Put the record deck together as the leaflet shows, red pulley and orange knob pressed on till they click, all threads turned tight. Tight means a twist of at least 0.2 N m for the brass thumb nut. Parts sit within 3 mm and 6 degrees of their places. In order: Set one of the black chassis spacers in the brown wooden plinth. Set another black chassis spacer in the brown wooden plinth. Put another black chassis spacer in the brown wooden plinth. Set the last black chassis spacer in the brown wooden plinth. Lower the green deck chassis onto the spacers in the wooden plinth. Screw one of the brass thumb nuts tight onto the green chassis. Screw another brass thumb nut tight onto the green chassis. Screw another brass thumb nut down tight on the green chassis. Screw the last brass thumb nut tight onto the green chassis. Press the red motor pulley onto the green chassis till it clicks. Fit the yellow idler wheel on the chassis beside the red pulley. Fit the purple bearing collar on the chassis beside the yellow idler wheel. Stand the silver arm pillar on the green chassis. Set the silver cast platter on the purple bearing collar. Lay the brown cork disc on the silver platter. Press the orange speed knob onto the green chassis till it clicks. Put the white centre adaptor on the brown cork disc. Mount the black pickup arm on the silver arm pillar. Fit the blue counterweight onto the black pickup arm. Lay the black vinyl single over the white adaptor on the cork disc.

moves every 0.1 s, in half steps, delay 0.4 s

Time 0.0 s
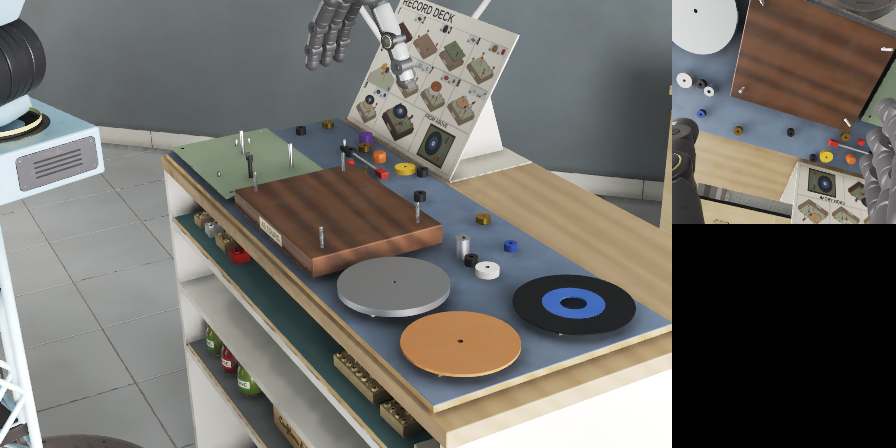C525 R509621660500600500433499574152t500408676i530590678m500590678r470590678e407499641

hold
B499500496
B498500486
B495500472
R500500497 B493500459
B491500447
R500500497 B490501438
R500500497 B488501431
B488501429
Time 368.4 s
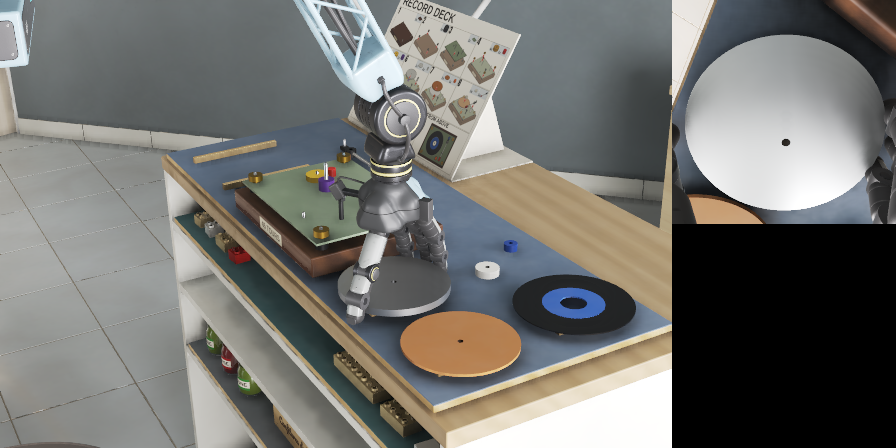C525 R517691603500600502556499583152t500395668i530592677m500603670r470591677e458522585

Rt500525509i500482505m500488506r500483505
Rt500525509i500480504
Rt500526509i500479504m500489505r500482504
Ri500481504m500490504r500483504
hold
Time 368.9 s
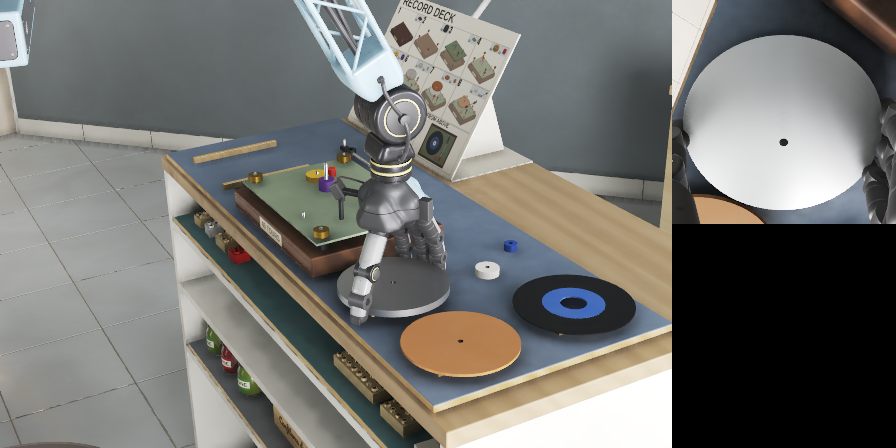C525 R517691603500600502556499583152t500405673i530589679m500593674r470587679e458522585

Rt500526509i500484504m500493503r500486504
Rt500525509
Rt500524509i500485504r500487504
Rt500525509m500493503
Rt500526509i500484504r500486504
Rt500527509i500483504r500485504
R500498500
R500490500
R499472502
R498444503
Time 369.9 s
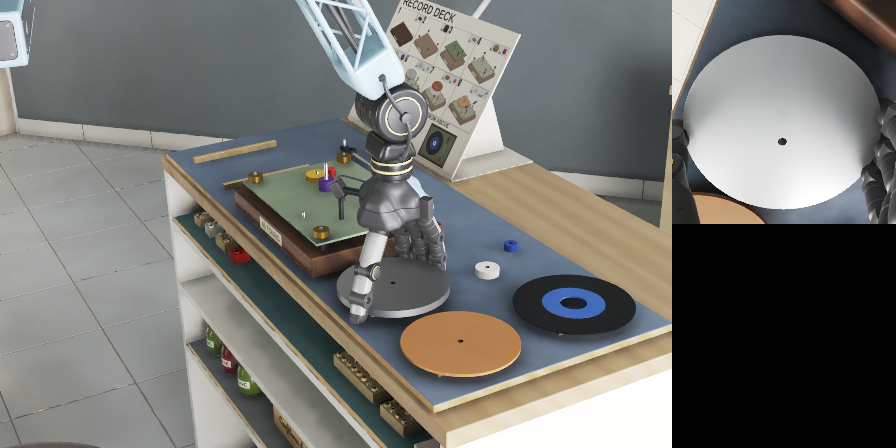C525 R517690603499600500556500583152t500403673i530586678m500592676r470586679e459521587

R495420514e471436496
R488406531t500525507i500483501m500487505r500484501e467422506
R483404549t500488495i500514496m500500499r500513496e468416521
R475410570e473418538
R477444560i500516497e485446531
R489478529r500505498e495480514
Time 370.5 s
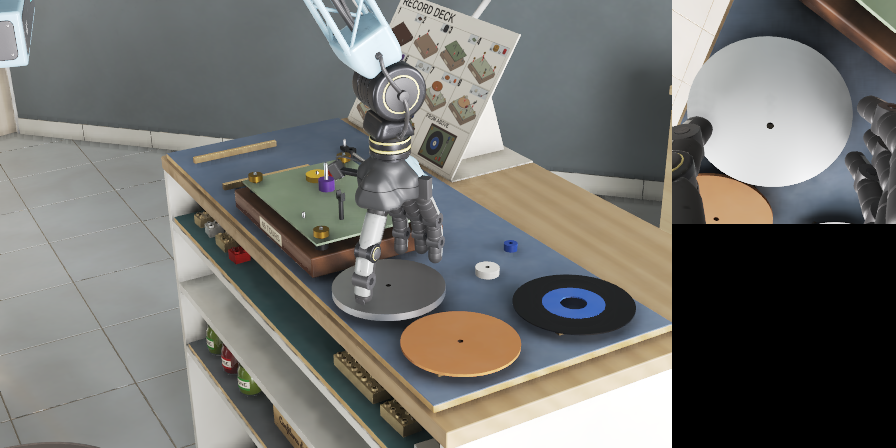C525 R517680604500600501556499583140t500424681i530572682m500586679r470574682e455513586

Re498500499
hold
hold
hold
hold
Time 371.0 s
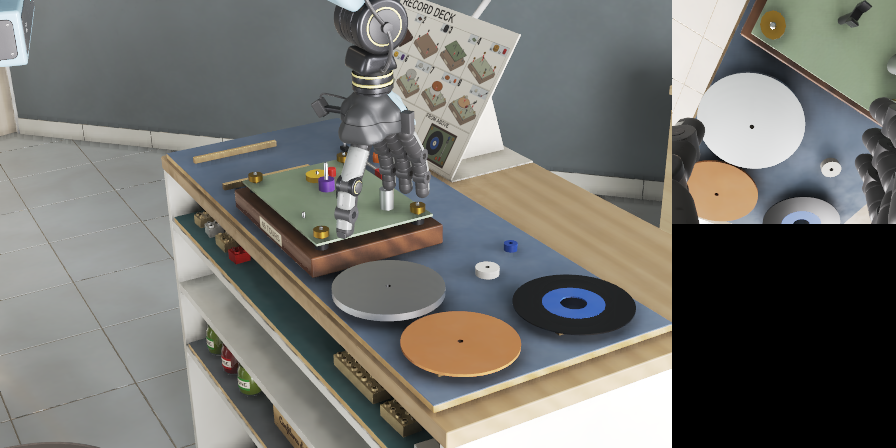C525 R512663617500600501556499583150t500413676i530586678m500586678r470586678e450497593

R500486500t500499500i500501500m500501500r500501500
R500472497500504500500t500496500i500505500m500505500r500505500
R501472491500518500500t500493498i500508498m500508498r500508498
R502484484500534500500t500490496i500509496m500509496r500509496
R506494475500552500500t500489494i500510494m500510494r500510494
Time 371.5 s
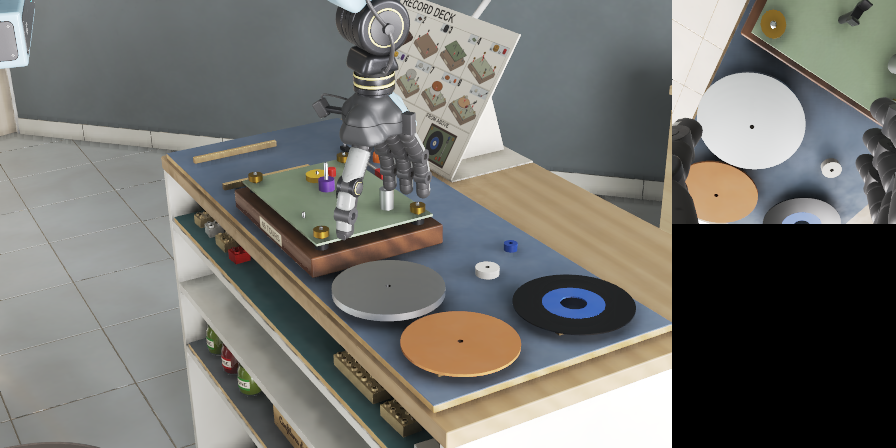C525 R512663616500600502556499583152t500411676i530586678m500586678r470586678e450497593

R507500466500568500500t500490495i500509495m500509495r500509495
R507516459500580500500t500494496i500506496
R510536455500586500500r500503498
R510560458499582502500i500501499
R508576464498570499500e540554516
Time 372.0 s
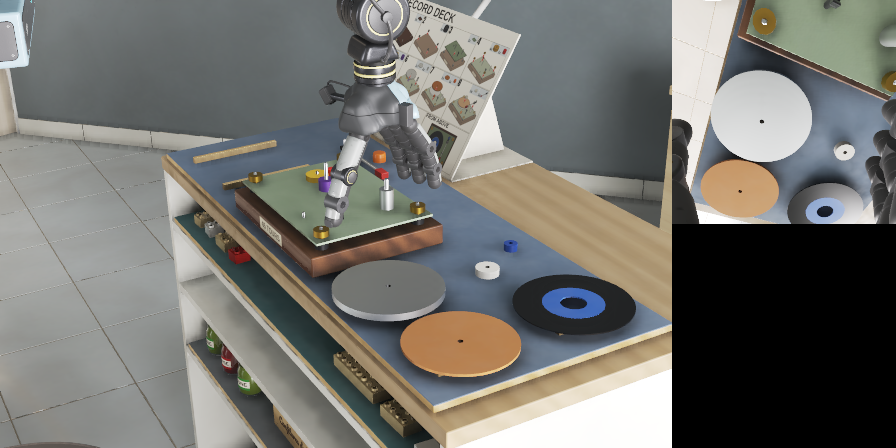C525 R513658613500600501573499568152t500402672i530597674m500597674r470597674e448493594

R505582472498552499500e539560511
R504576481498536499500e536558508
R501558491498518499500
R501538498
R500516500
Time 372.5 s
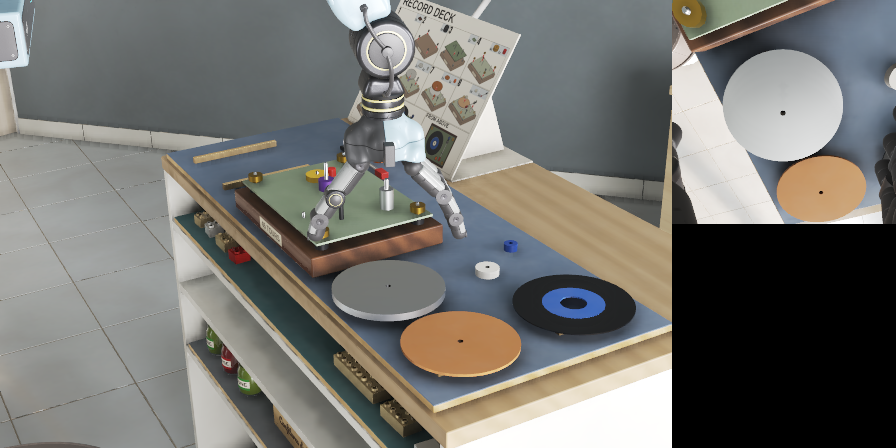C525 R515669603500600501600500502152t500396669i530602671m500602671r470603671e454500599

R500504500
hold
R497500500500500500500
hold
R500500500
